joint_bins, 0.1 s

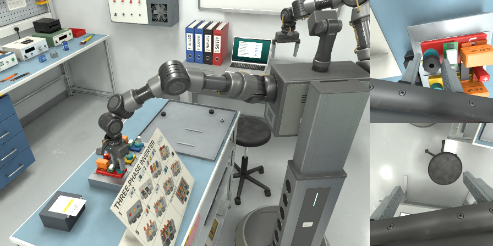R joints 154 -7 -134 95 -28 59 -160, 456 -3 348, 0 0 -100, 0 100 0, 110. L joints 41 122 -111 64 -34 47 9, -91 846 106, -1 0 -100, 67 74 0, 37. Torso joints 714. Base. Camera -1037 593 928, 83 -3 -55, -5 -100 -3

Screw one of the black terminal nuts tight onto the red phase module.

128 128 128 128 128 128 128 255 136 128 133 124 112 123 160 86 128 128 128 128
